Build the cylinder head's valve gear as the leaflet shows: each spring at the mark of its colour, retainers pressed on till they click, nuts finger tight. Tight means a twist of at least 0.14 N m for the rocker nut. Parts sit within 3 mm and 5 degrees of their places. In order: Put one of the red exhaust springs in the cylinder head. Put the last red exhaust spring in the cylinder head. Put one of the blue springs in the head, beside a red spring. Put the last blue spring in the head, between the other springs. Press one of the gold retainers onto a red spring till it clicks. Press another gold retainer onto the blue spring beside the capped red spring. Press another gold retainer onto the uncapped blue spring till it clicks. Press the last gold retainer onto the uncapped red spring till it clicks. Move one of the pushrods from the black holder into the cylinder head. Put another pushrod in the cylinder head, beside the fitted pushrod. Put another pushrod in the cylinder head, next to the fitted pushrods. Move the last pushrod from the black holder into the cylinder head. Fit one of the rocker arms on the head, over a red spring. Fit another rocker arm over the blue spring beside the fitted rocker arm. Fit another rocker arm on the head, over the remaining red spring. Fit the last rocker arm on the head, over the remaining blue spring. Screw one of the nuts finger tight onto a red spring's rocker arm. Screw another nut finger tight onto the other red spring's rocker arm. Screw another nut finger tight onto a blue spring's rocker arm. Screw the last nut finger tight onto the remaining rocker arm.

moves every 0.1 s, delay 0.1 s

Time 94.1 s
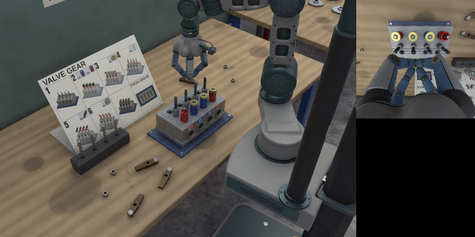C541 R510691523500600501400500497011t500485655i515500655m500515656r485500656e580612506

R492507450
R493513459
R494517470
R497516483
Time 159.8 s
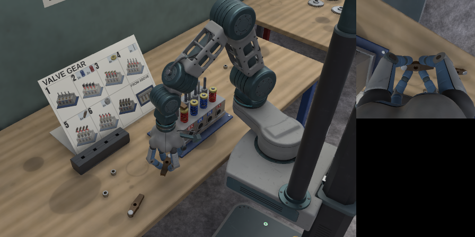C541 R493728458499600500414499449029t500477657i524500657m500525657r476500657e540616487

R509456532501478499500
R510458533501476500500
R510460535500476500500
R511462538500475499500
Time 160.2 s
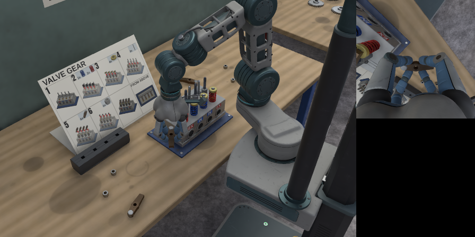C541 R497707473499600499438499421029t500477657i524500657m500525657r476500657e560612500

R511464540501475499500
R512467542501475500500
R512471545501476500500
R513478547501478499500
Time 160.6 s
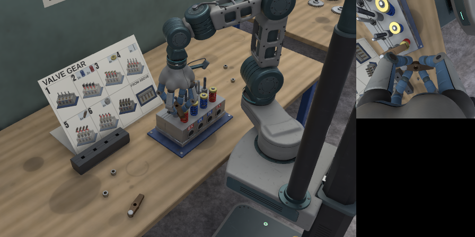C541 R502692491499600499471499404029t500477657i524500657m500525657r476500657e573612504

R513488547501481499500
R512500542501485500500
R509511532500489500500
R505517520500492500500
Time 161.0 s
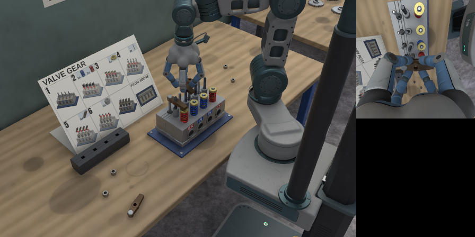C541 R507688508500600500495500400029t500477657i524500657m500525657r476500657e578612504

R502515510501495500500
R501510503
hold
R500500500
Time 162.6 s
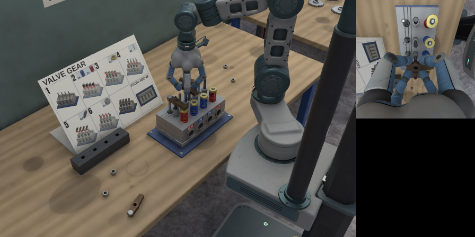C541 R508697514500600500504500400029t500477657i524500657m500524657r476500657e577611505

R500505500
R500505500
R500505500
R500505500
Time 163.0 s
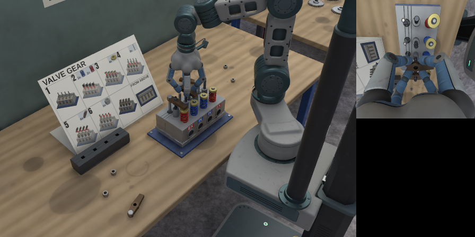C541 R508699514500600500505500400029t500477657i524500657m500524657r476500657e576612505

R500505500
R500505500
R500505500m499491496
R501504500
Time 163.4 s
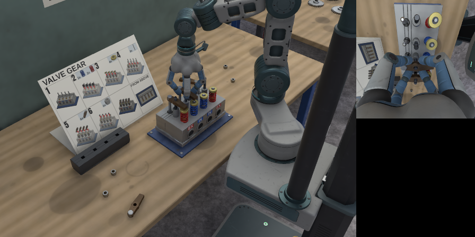C541 R508702514500600500505500400029t500477657i524500657m500524657r476500657e575612505

R501504500
R500505500
hold
hold
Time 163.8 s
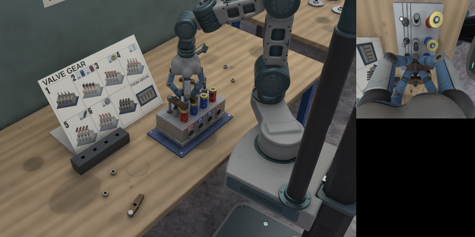C541 R508704514500600500505500400029t500477657i524500657m500525657r476500657e574612505

hold
R500500500t500503499i495500498m499495498r505500498
Rt500501500i501500500m500501500r501500500
Rt500498500i502500500m500502500r498500500
Rt500496500i504500500m500504500r496500500
Rt500496500i504500500m500504500r496500500
Rt500497500
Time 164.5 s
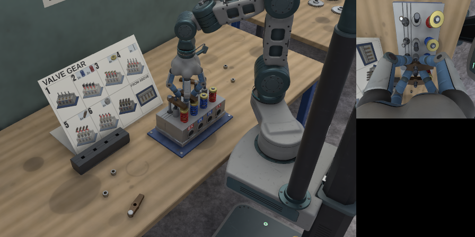C541 R508704514500600500505500400034t500474657i526500657m500527657r474500658e574612505

Rt500498500m500501500r498500500
hold
Rt500499500
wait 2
R500492500
R501483501500501500500
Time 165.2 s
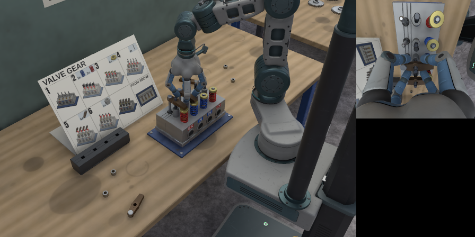C541 R508703514500600500505500400040t500471657i529500657m500530657r471500658e574612505

R501477504500504500500
R501476511500510500500
R501481526500520500500
R502487539500529500500
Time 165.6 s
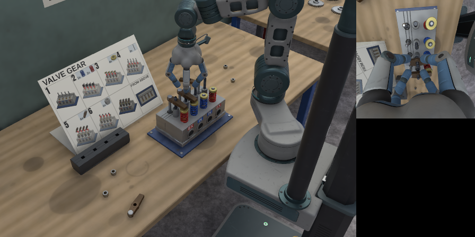C541 R508694518500600500494500400040t500471657i529500657m500530657r471500658e577611505

R503496543500535500500
R503503541500537500500e492502511
R503507538500537500500
R503510535500537500500
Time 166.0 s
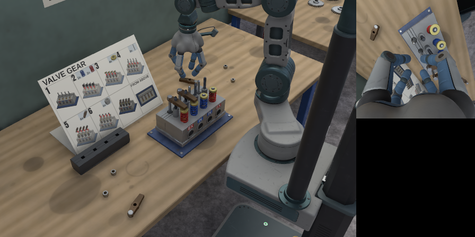C541 R510693536500600499444499417040t500471657i529500657m500530657r471500658e575612508

R502512533501537500500
R502513531501537500500
R503514530501537500500
R502514529500537500500
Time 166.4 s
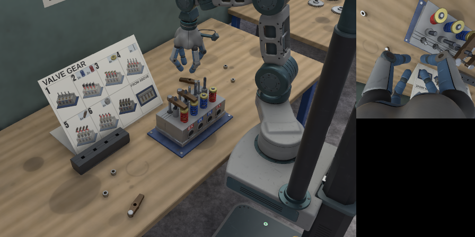C541 R511699552500600500406500466040t500471657i529500657m500530657r471500658e569613514

R501515529500537500500
R502516529501537500500
R502517529501537500500
R502517529501537500500
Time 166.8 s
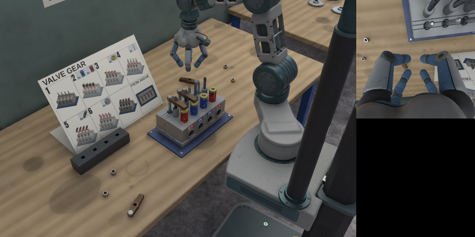C541 R511705563500600500401500515040t500471657i529500657m500530657r471500658e564615519

R503519531500537500500
R503521531500537500500
R502524532501537500500
R502526532501535500500
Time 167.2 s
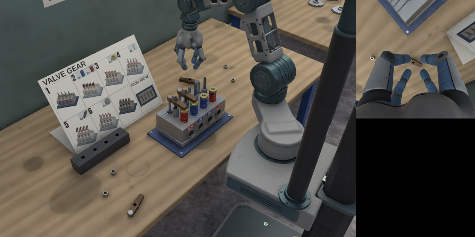C541 R512714576500600499425501566040t500471657i529500657m500530657r471500658e558619527

R502526528501529500500e491516523
R502525522501523500500
R502520512501515501500
R500514505501508501500
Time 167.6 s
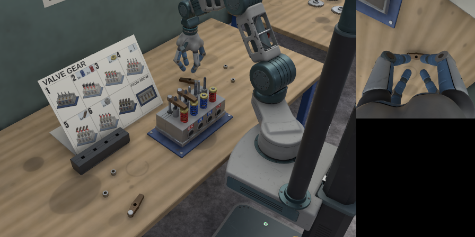C541 R513725588501600499457501591040t500471657i529500657m500530657r471500658e553626537

R500507501501504500500
hold
R500500499
hold
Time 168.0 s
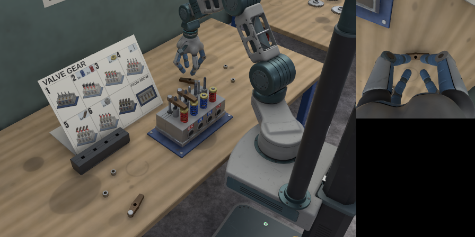C541 R513728588500600500462500593040t500471657i529500657m500530657r471500658e552627539

hold
hold
R500507500t500497500i503500500m500503500r497500500
R500514500500499500500
R500521500500498500500
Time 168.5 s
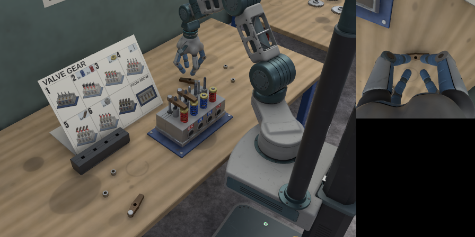C541 R513730588500600500462500593042t500469658i530500657m500530657r470500658e551628539

R500524500
R500523500500499500500
R500519500
R500514500
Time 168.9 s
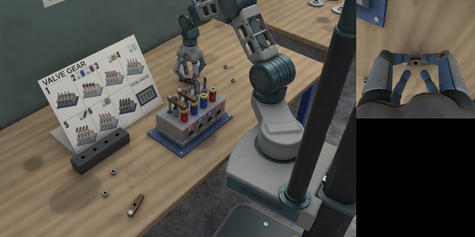C541 R513738588500600500460500592046t500468658i532500657m500532657r468500658e549631542

R500509500
R500504500
hold
hold
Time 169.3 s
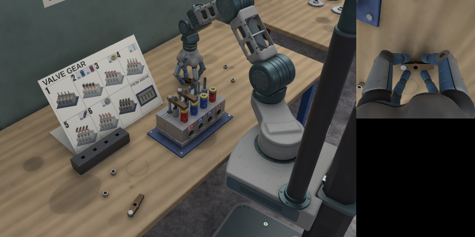C541 R513743588500600500460500592046t500468658i532500657m500532657r468500658e548633543

Rt500505500i495500500m500496500r506500500
hold
Rt500505500i495500500m500496500
Rt500505500i495500500m500496500r506500500
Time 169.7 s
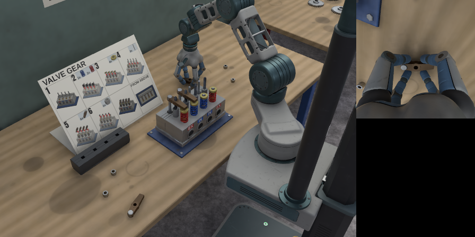C541 R513743588500600500460500592038t500472658i528500657m500529657r473500658e548633543

Rt500505500i495500500m500496500r506500500
Rt500505500i495500500m500496500r506500500
Rt500500499i500500499m500495501r501500500
Rt500503498i495500498m500496498r506500497
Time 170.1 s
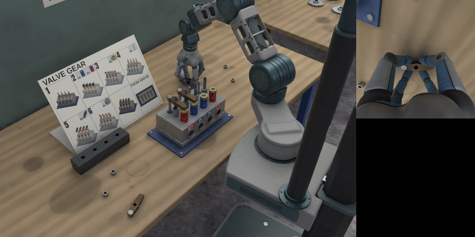C541 R513742588500600500460500592032t500475658i525500658m500526658r475500659e548633543

Rt500506497i491500496m500492496r511500495
Rt500507497i490500496m500492495
hold
Rt500506498m500493497
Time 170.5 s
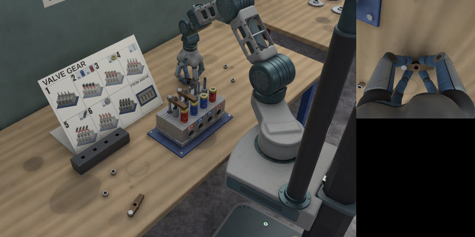C541 R513743588500600500460500592030t500476657i524500657m500525657r476500658e548633543

hold
hold
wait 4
R500492500500499501500
R500483499500496501500
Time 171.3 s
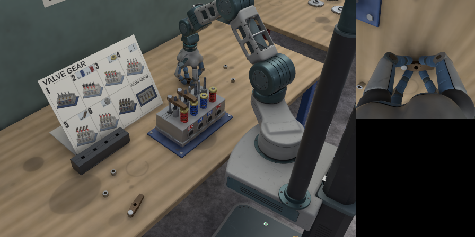C541 R513742588500600500460500592030t500476657i524500657m500525657r476500658e548633543

R502471493500487500500
R503464486500477500500
R504462481500470500500
R505465478500466499500
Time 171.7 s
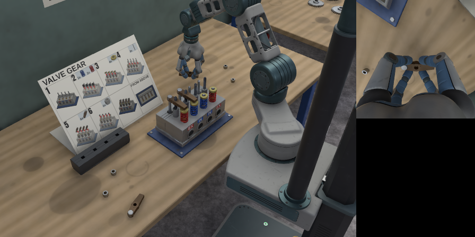C541 R514730584499600500439499579030t500476657i524500657m500525657r476500658e552627538

R505470477500465499500
R505473477499464500500
R505475478499464500500
R505476479500465499500
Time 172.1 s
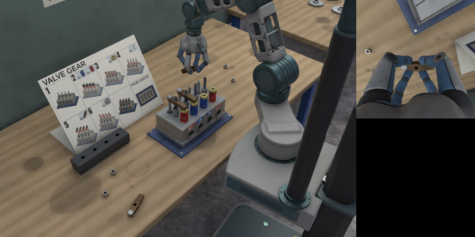C541 R517715573499600500405499530030t500476657i524500657m500525657r476500658e562618526

R505478478500465499500
R505478478499464500500
R505479479499464500500e518495487
R505480478500465499500e518496487
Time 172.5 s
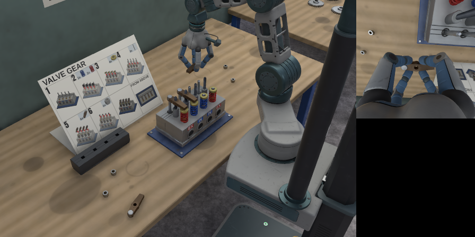C541 R519707565499600500401499484030t500476657i524500657m500525657r476500658e567615520

R505480477500465499500
R504480476499465500500
R505480476499465500500
R506480475500465500500
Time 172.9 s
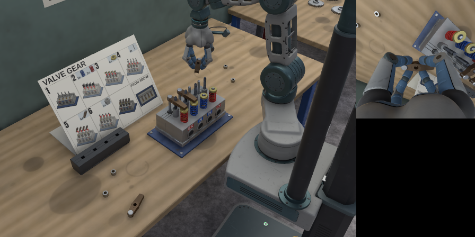C541 R521698555500600500424500436030t500476657i524500657m500525657r476500658e575613514

R506480472500465500500
R506481470499465499500
R507484469499467499500
R507490470500471500500
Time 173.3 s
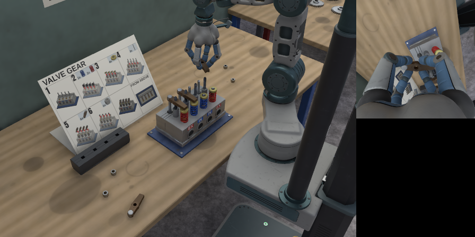C541 R524690542500600500467500406030t500476657i524500657m500525657r476500658e584612507

R505501476500477500500
R503512483499482500500
R501515492499488500500
R501512497499493500500
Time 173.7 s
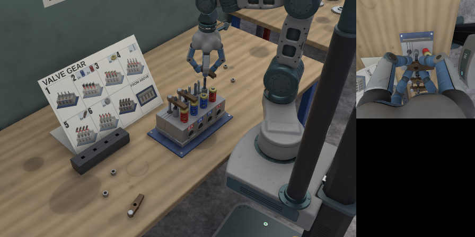C541 R526692533500600500499500400030t500476657i524500657m500525657r476500658e590611504

R501506500500497500500
hold
Ri491499497r510499496
hold
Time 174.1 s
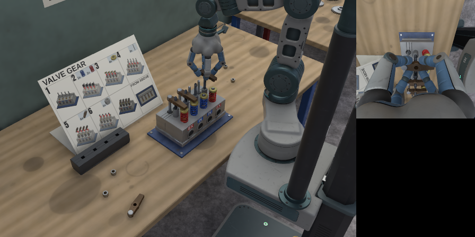C541 R526694533500600500503500400030t500476657i524500657m500525657r476500658e590611504

Ri491499497r510499496
Ri491499496r510499495
Ri491499496r510499495
Ri491499496r510499496
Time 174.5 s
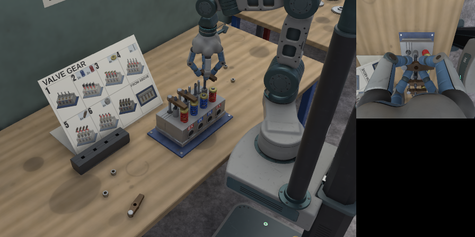C541 R526694533500600500503500400030t500476657i524500657m500525657r477500657e590611504

R500500500i491499496r510499496
R499502500500499500500i491499496r510499496
R499504501500498500500i491499496r510499496
R500505501500498500500i491499496r510499496
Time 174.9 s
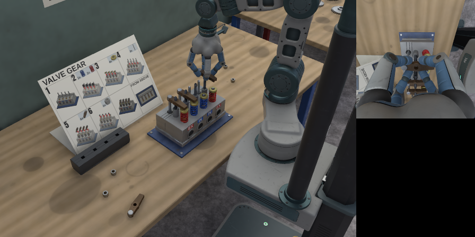C541 R526695533500600500505500400030t500476657i524500657m500525657r476500657e589611504

R500505501500498500500i491499496r510499496
R500505500i491499496r510499496
R500505500i491499496r510499496
R500504500i491499496r510499496
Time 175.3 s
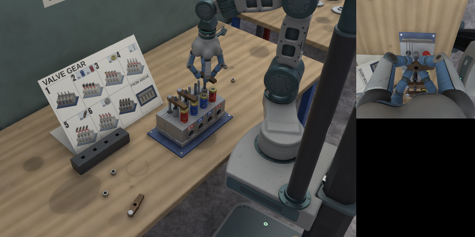C541 R526698533500600500507500400030t500476657i524500657m500525657r476500657e589611505

R500504500i491499496r510499496
R500505500i491499496r510499496
R500505500i491499496r510499496
R500505500i491498496r510498496
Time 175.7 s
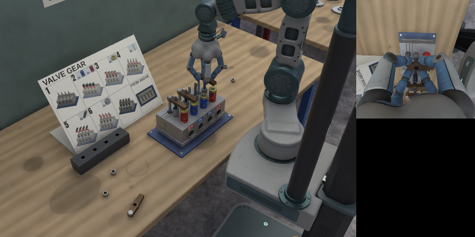C541 R526700533500600500506500400030t500476657i524500657m500525657r476500657e588611505

R500505500i491498496r510498496
R500505500i491498496r510498496
R500505500i491498496r510498496
R500505500i491498496r510498496
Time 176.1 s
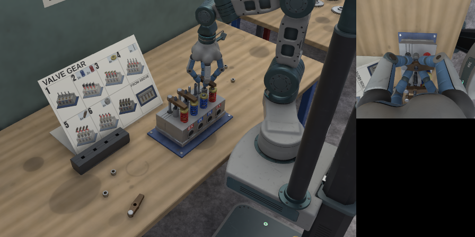C541 R526703533500600500506500400030t500476657i524500657m500525657r476500657e587611505

R500504500i491498496r510498496
R500502500i491498496r510498496
Ri491498496r510498496
R500500500i491498496r510498496
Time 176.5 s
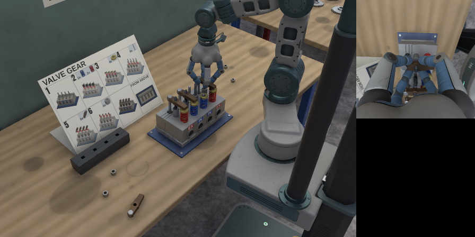C541 R526704533500600500506500400030t500476657i524500657m500525657r476500657e587611506

Ri491498496r510498496
Rt500504498i493499497m500495498r508499497
Rt500501499i498500499m500498499r503500499
Rt500499500i501500500m500501500r499500500
Rt500497500i503500500m500503500r497500500
Rt500496500i504500500m500504500r496500500
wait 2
Rt500499500i502500500m500499500r498500500
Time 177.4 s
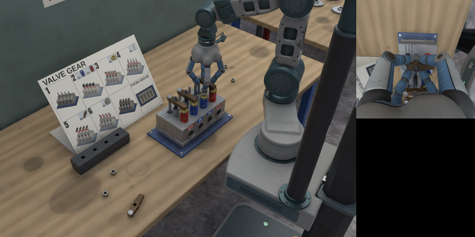C541 R526704533500600500506500400039t500472657i528500657m500529657r472500658e587611506

Rt500499500m500500501
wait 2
R500492500
R500483499
R498478495
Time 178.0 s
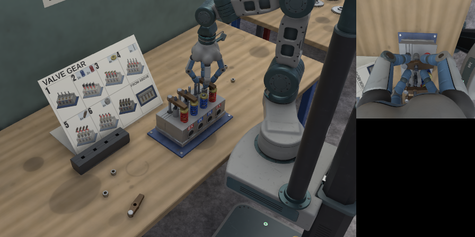C541 R526701533500600500507500400040t500471657i529500657m500529658r471500658e587611505

R494478488
R486482474500498499500
R478486461500497499500
R474492454499497500500
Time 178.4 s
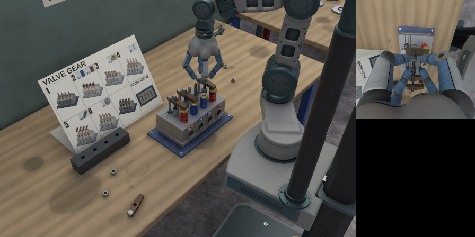C541 R522693525500600501508501400040t500471657i529500657m500529658r471500658e589612504

R474498452499497500500
R474503451499496500500
R474506451499495500500
R474509451499495500500
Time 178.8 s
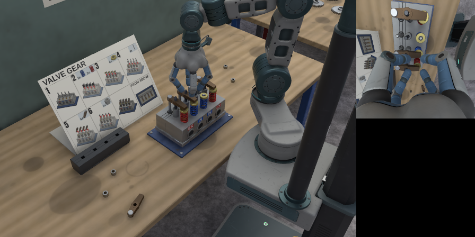C541 R510692504500600500513500401040t500471657i529500657m500529658r471500658e582612505

R474510452500495500500
R474512452500495500500
R474513452499495501500
R475515453499495501500
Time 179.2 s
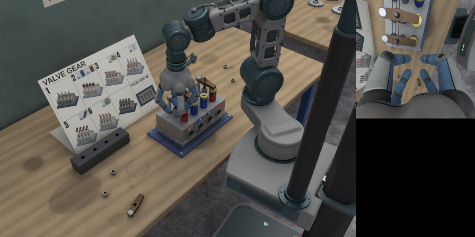C541 R498698480500600501522500402040t500471657i529500657m500529658r471500658e563612501

R475516453499495500500
R475517453499495500500
R475518454500495501500e463509476
R476518454500495501500e464512474
